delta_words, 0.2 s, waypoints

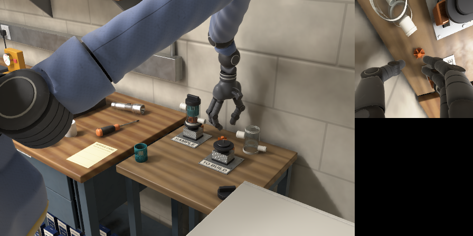R 173 647 1325, -1 100 7, -91 2 -41, 42, tips 0 -33 177, 15 32 178, -15 32 178. Camera 726, -1 43 90, 100 2 0

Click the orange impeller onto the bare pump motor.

R left 6 down 13 near 10 tipnear 3 ccw 14 tipright 1 close 1t500500500i500500500m500500500
